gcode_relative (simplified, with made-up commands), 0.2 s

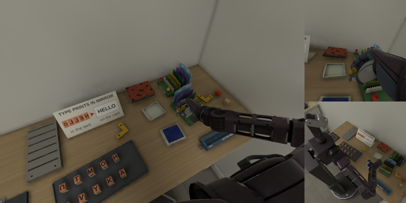R 428 -279 142, 34 45 -83, 92 -32 21, 12, tips 12 27 105, 20 52 105, 5 51 105, -8 36 47, -18 35 43. Base. Camera 120 -31 702, 57 -22 -79, -36 -93 0

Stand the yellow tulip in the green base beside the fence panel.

G91 G1 X0.3 Y-0.1 Z-0.2 A0.0 B0.0 C0.0 S0.3
M100 (base) 5.0 -48.6 0.1
